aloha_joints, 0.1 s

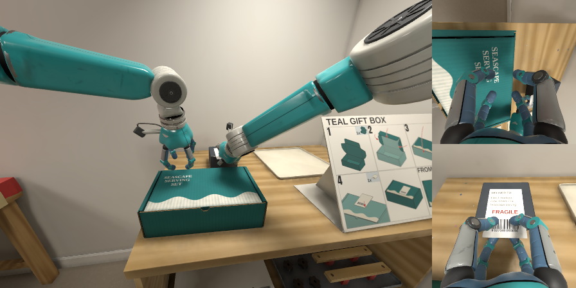R joints 82 18 -114 56 30 -36 -115, 696 -100 83, 81 6 -58, -37 -71 -60, 29, tips 0 -21 123, 22 0 123, 0 21 124, -22 0 123. L joints 80 25 -80 76 68 -73 -65, 561 57 139, 32 -1 -95, 68 70 22, 44, tips 0 29 123, 29 0 123, 0 -29 123, -29 0 123. Torso joints 553. Base. Camera 169 -9 337, 93 -9 -35, -10 -100 0
[1.398, 0.438, -1.388, 1.318, 1.178, -1.271, -1.140, 0.35, 0.000, 0.029, 0.123, 0.029, 0.000, 0.123, 0.000, -0.029, 0.123, -0.029, 0.000, 0.123, 1.439, 0.309, -1.995, 0.975, 0.516, -0.621, -2.008, 0.23, 0.000, -0.021, 0.123, 0.022, 0.000, 0.123, 0.000, 0.021, 0.124, -0.022, 0.000, 0.123, 0.553, 0.000, 0.000, 0.000]

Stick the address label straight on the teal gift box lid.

[1.398, 0.438, -1.388, 1.318, 1.178, -1.271, -1.140, 0.35, 0.000, 0.029, 0.123, 0.028, 0.000, 0.123, 0.000, -0.029, 0.123, -0.030, 0.000, 0.124, 1.443, 0.305, -1.995, 0.969, 0.527, -0.617, -2.018, 0.16, 0.000, -0.016, 0.123, 0.018, 0.000, 0.123, 0.000, 0.015, 0.123, -0.017, 0.000, 0.123, 0.553, 0.000, 0.000, 0.000]
